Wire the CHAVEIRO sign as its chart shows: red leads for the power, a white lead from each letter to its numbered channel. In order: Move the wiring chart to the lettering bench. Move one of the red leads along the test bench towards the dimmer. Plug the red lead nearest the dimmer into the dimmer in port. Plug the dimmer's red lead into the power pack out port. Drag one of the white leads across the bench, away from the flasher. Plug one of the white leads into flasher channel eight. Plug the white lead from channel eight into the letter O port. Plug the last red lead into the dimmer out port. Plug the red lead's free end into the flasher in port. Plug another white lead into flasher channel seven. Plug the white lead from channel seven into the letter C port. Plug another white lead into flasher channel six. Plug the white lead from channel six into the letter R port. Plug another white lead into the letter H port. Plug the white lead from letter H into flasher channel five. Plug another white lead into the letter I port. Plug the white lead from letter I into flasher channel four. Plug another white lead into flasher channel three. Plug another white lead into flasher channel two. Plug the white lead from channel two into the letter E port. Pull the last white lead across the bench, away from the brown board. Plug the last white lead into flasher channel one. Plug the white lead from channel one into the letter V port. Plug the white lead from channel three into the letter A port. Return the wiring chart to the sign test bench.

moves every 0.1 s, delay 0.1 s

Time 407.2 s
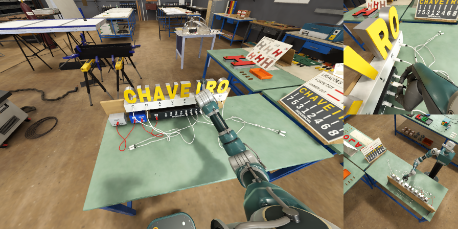C545 R542630391467578554594530515001t518534607i519556608m506545563r490543556l478542551e566617291 E489546

R498504507496502499500
R497503510495501499500
R497502510495501499500
R498500505
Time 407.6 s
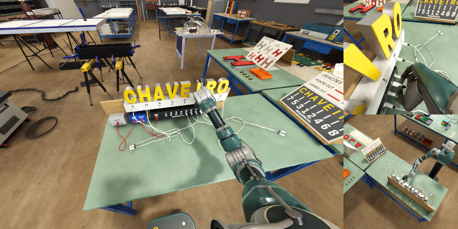C545 R542632395468581549595530512001t518534607i519556608m506545563r490543556l478542551e563616294 E489546

hold
hold
hold
hold
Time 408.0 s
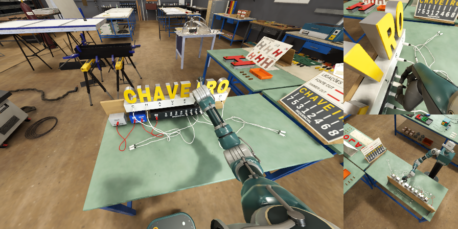C545 R542632395469582548595530511001t518534607i519556608m506545563r490543556l478542551e562615297 E489546

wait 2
R499499499
R499499500
R498499503
R497499505
R497498505
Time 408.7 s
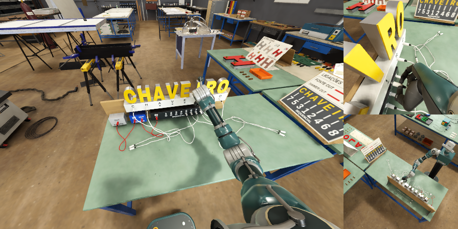C545 R542632396469582548595530511001t518534607i519556608m506545563r490543556l478542551e561614297 E489546

R498499503
R499499501
hold
hold
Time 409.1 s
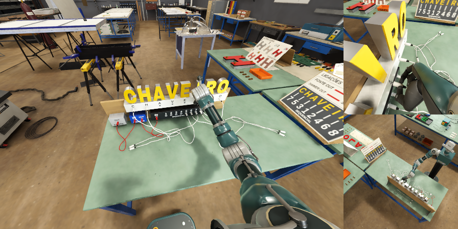C545 R541632398469582548595529511001t518534607i519556608m506545563r490543556l478542551e560614298 E489546

R498498501496501499500t501511494i501489494r500500501
R498497501493502499500t502518490i503483489m500500501r500499501l501499501
R498497502494501499500t503522486i504479485
R498498503t504522486i505479484
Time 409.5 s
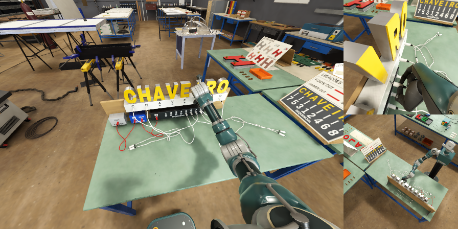C545 R541632398470585544595529508001t517534607i518556609m506545563r490543556l478542551e558612301 E489546

R498498504t504523485i505478483r500501499l500501500
R498498505m500500499
hold
hold
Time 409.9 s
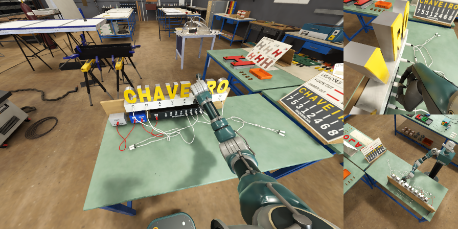C545 R541632400471586542595529507001t516535606i519556609m506545563r490543556l478542551e557610303 E489546

hold
Rt505521488i505477481
hold
R497499503
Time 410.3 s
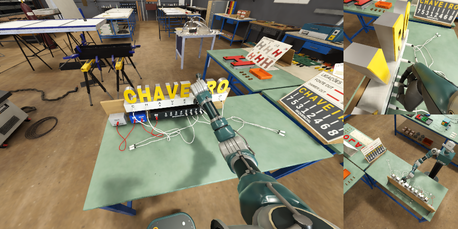C545 R541632400471586542595529507000t515536605i519557610m506545563r490543556l478542551e557610303 E489546

R497499504
R497499506501500500500
R496499507
R496499508
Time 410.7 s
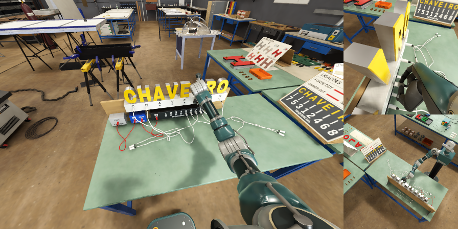C545 R541632401471586542595529507000t514536605i518557610m506545563r490543556l478542551e556610304 E489546

R496499508
hold
hold
R498498503
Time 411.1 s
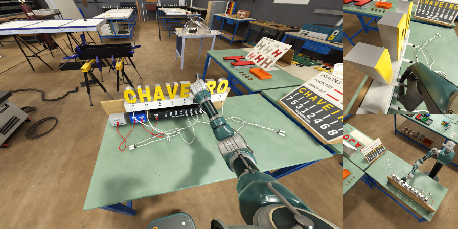C545 R540632402471586542595529507000t514536605i518557610m506545563r490543556l478542551e556609305 E489546

R498498502
R499499500
R499499499t505516491i504482487e504498500
Rt501506497i501493496
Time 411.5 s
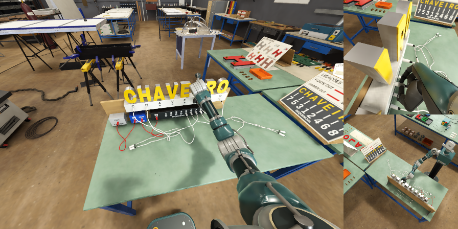C545 R540632401471586543595529507000t514536605i519556610m506545563r490543556l478542551e556610304 E489546

Rt500499500i500501500
hold
R498499499t500498500i500502500
Rt500497501i500503500
Rt500493500i499507499m500500502r500499501l500499501
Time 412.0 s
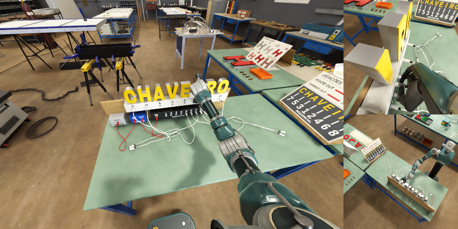C545 R540632401471586543595529507001t514535605i518558610m506545563r490543556l478542551e557609303 E489546

Rt502493501i499509498m500499506r500500503l500500503
Rt503497500i499506498m500498507r500499504l500499504
R500499498i500502499m500499507r500496505l501498506
Rt502501500i500499500m500500506r500498506
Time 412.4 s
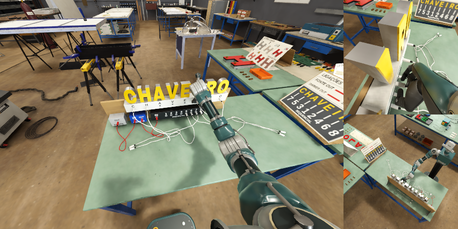C545 R540632401471586543595529507012t515528606i517566608m506544568r490543559l478542554e557609303 E489546

Rr500500504l500499502
R499498498i500499500r500501503l500500502
Rm500500501r500500502
R500497497m500500501
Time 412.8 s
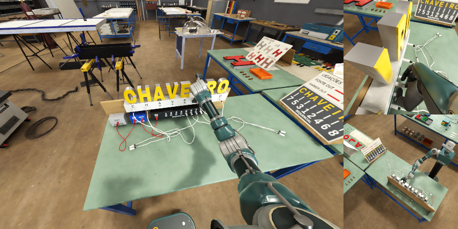C545 R540632401471586543595529507011t517529606i517566608m506543573r490541564l478540558e557610303 E489546

R502491492
R503484486
R502480483l501499500
R501481483
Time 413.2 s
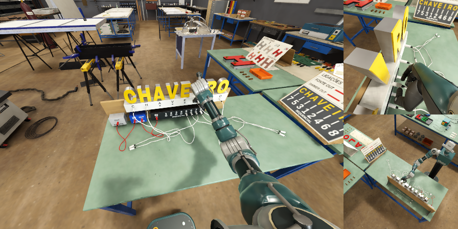C546 R541628398471586543595529507010t517529606i518565608m506543574r490541566l478540559e559610302 E489546

R500488488
hold
hold
hold
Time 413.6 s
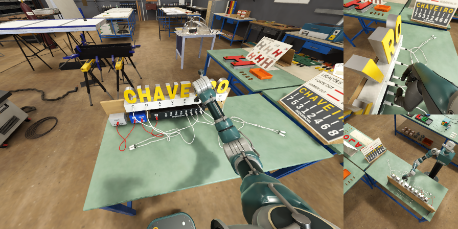C545 R542623393471585543595529507010t517529606i518565608m506543574r490540566l479539559e561610301 E489546

R500494486
R502490472
R503492464
R502497461e516510482
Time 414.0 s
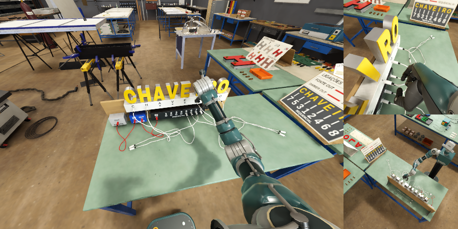C546 R542621388471585543595529507010t517529606i518565608m506543574r490540566l479539559e563612298 E489546

R501499462e517509481
R501498464e520504483
R501497467e535488487
R501497472e540478491
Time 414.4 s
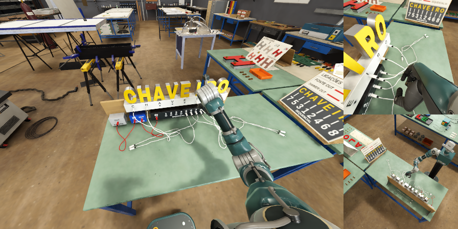C545 R543620372471585543595529507010t517529606i518565608m506543574r490540566l479539559e570616290 E489546

R502498482e525484495
hold
hold
hold
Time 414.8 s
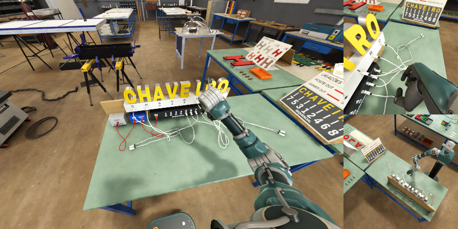C545 R543619365471585543595529507010t517529606i518565608m506543574r490540566l479539559e581610288 E489546

B500499500
B502495500
B506487499
B511478499
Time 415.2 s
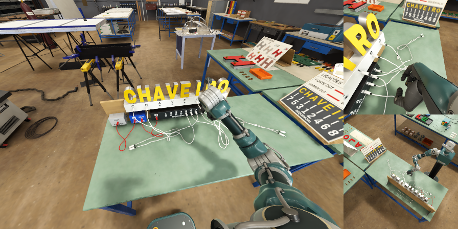C545 R543619365471585543595529507010t517529606i518565608m506543574r490540566l479539559e581610288 E489546

B515470499
B518463499
B520458498
B522454498
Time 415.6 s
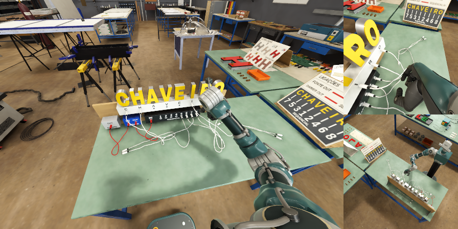C545 R544619366471585543595529507010t517529606i518565608m506543574r490540566l479539559e581610288 E489546

B523453498
B522454499
B521456499
B519460499
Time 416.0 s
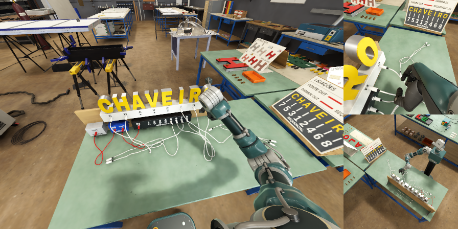C545 R543619365471585543595529507010t517529606i518565608m506543574r490540566l479539559e580610287 E489546

B517465498
B513472498
B510480499
B505489500
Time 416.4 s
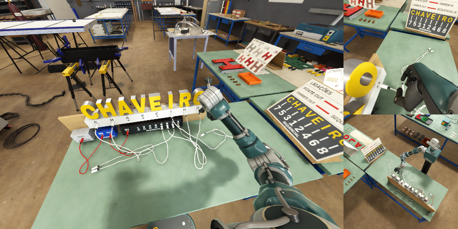C546 R543619365471585543595529507010t517529606i518565608m506543574r490540566l479539559e580610287 E489546

hold
hold
hold
hold
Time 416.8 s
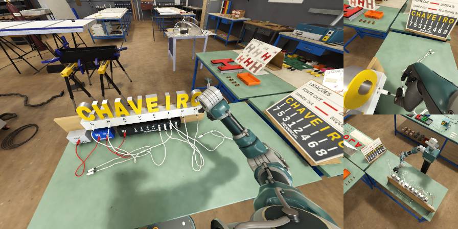C545 R543619365471585543595529507010t517529606i518565608m506543574r490540566l479539559e580610288 E489546

hold
hold
hold
hold
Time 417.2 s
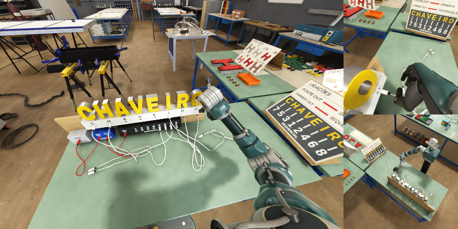C545 R543619365471585543595529507010t517529606i518565608m506543574r490540566l479539559e581610287 E489546

R500498499501494499500
R502498500501488498500
R504499500502485498500
R505501500502483498500
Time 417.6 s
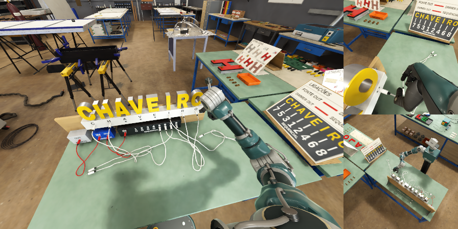C545 R544619365468586541595528515010t517529606i518565608m506543574r490540566l479539559e583609286 E489546

R505504500502482498500
R504505500503482498500
R504506500503482498500
R505507500503482498500
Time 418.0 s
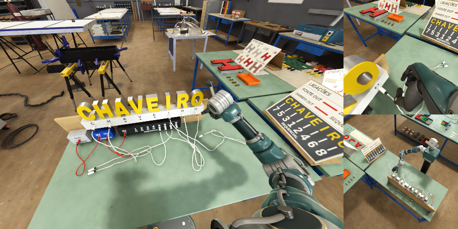C545 R546621366461585534588524540010t517529606i518565608m506543574r490540566l479539559e591606279 E489546

R506507501503482499500e520487482
R506508501503482499500
R505508500503482499500
R505509500503482499500
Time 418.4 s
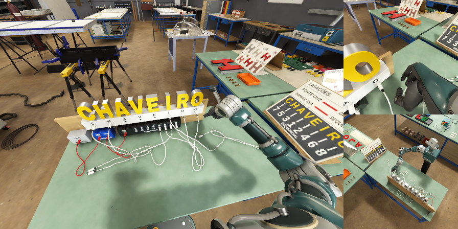C545 R548625366455585526575520564010t517529606i518565608m506543574r490540566l479539559e598601272 E489546

R505509501503482500500
R505510501503482500500
R505510500504482500500
R505510500504482500500
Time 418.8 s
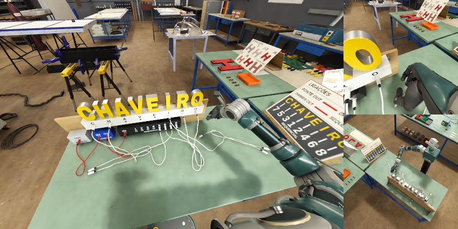C545 R551629366449585516554517582010t517529606i518565608m506543574r490540566l479539559e603597267 E489546

R505511501503482500500
R505512501503482500500
R505512501504482501500
R505512500504482501500
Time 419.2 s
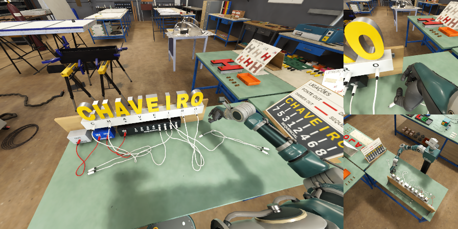C545 R553634367446584505530513595010t517529606i518565608m506543574r490540566l479539559e605594264 E489546

R505513500503482501500
R504513500503482501500
R503514500503482501500
R503515499503482501500
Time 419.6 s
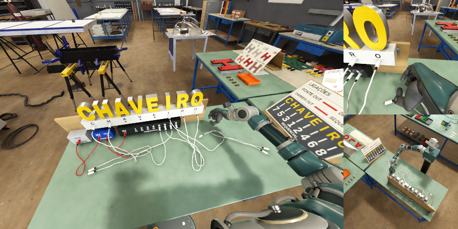C545 R555640367444583494503509600010t517529606i518565608m506543574r490540566l479539559e604596265 E489546

R503515499503482501500
R502516499503482501500
R501517499502482501500
R500519498502482501500
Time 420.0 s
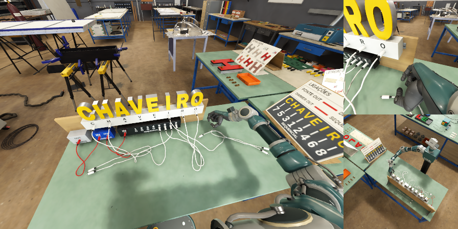C545 R556647366446582483476505597010t517529606i518565608m506543574r490540566l479539559e599602270 E489546

R499519497502483502500
R498521496502484502500
R495522495502488501500
R493522494501493500500
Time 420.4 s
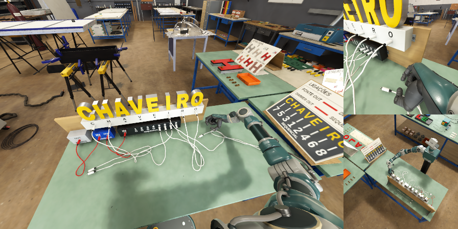C545 R556656365449581471452501588010t517529606i518565608m506543574r490540566l479539559e591607277 E489546

R495514495
R498504497500499500500
hold
R499499499
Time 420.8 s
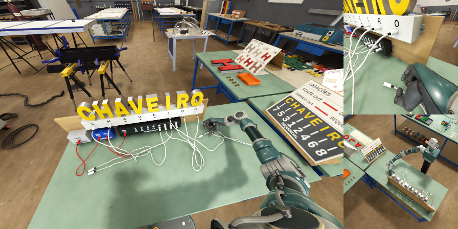C545 R554662363450581468446500584010t517529606i518565608m506543574r490540566l479539559e588609279 E489546

hold
hold
hold
R499499498
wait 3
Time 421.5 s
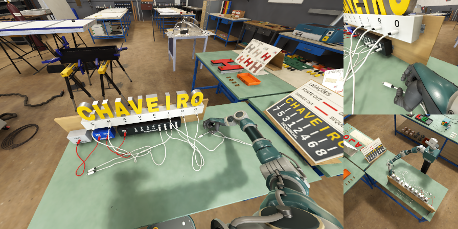C545 R554662363450581468446500584010t517529606i518565608m506543574r490540566l479539559e588609279 E489546

R492499495
R484500491500501500500
R481504489500502500500
R483508489500503500500e504504489
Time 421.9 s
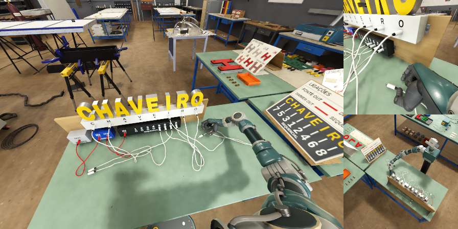C545 R550662361450581469447500585010t517529606i518565608m506543574r490540566l479539559e588610277 E489546

R487512492500504499500
R492515495
R494515497500502500500
R497513497
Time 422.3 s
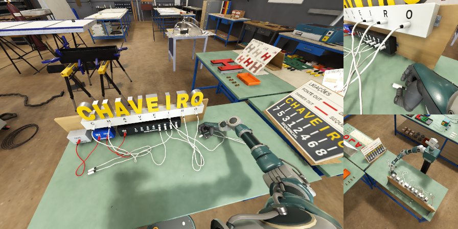C545 R545668359449581471451500587010t517529606i518565608m506543574r490540566l479539559e589612273 E489546

R499507498
hold
hold
Rt500505500i500495500
hold
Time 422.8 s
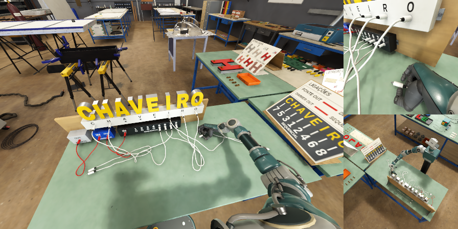C545 R545671359449581471451500587010t517529606i518565608m506543574r490540566l479539559e588613273 E489546

Ri500495500
Ri500495500
Ri500495500
Rt500501500i500495500
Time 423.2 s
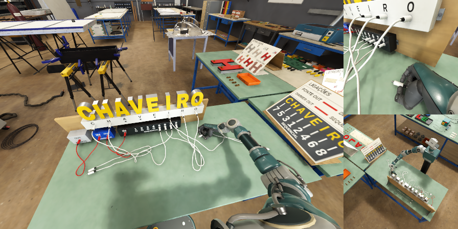C545 R545671359449581471451500587003t517534606i518560608m506543574r490540566l479539559e588613273 E489546

Rt500498500i500499499
Rt501502499i501496498m500500499
Rt501506497i501493496m500500497r500500497l500501498
Rt501508496i502492496l501500497
